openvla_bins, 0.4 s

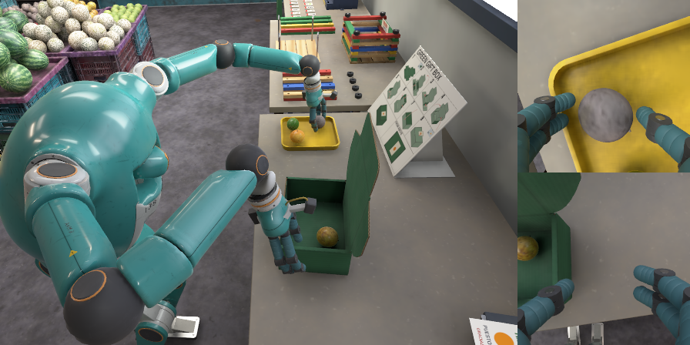R 76 159 769, 41 73 54, -13 64 -76, 59, tips 0 -39 145, 12 38 147, -12 38 146. L 225 -195 1432, 24 69 68, -35 71 -60, 64, tips 0 42 146, 12 -36 147, -12 -43 146. Base. Camera 790, -4 -78 -63

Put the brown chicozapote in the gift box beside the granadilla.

128 128 128 128 128 128 120 128 128 128 128 128 128 128 128 128 128 128 128 128 128 128 106 128 123 128 128 133 128 128 125 128 128 128 128
